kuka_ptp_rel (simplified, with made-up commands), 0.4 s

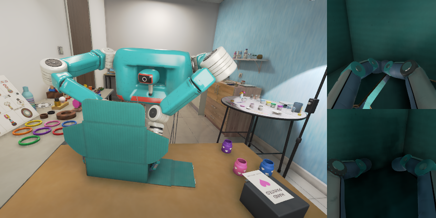R joints 75 35 -94 101 -131 71 -43, 478 -125 26, 41 -7 -91, 65 -67 34, 39, tips 0 -26 123, 27 0 123, 0 26 123, -26 0 123. L joints 94 26 -120 105 -136 52 -8, 453 83 16, 47 -6 -88, -62 -73 -29, 6, tips 0 6 122, 4 0 121, 0 -14 119, -11 0 118. Torso joints 432. Base. Camera 919 182 425, -94 -11 -32, -14 99 6

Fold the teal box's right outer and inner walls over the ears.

R: PTP_REL {A1 -1.49, A2 6.84, A3 2.17, A4 4.59, A5 0.04, A6 -8.69, A7 -3.10}
R: GRIP(26.9)
R: SET_thumb({thumb_x 0.0, thumb_y 4.6, thumb_z 0.0})
R: SET_index({index_x -3.0, index_y 0.0, index_z 0.0})
R: SET_middle({middle_x 0.0, middle_y -4.0, middle_z 0.0})
R: SET_ring({ring_x 4.3, ring_y 0.0, ring_z 0.1})
L: PTP_REL {A1 0.72, A2 0.47, A3 0.29, A4 1.01, A5 0.40, A6 0.42, A7 0.00}
L: GRIP(14.2)
L: SET_thumb({thumb_x 0.0, thumb_y 16.5, thumb_z 7.6})
L: SET_index({index_x 20.9, index_y 0.0, index_z 11.7})
L: SET_middle({middle_x 0.0, middle_y -17.4, middle_z 7.1})
L: SET_ring({ring_x -14.5, ring_y 0.0, ring_z 6.0})
